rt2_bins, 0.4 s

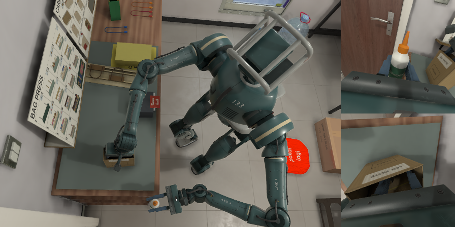R 619 -48 131, 28 -13 -95, 87 -39 31, 44. L 578 216 163, 95 -30 -12, -30 -95 -1, 34. Base. Camera 654 249 1259, -29 -29 -91, -86 49 12

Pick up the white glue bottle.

0 124 130 143 128 128 128 152 128 128 128 128 128 128 187 128 128 128
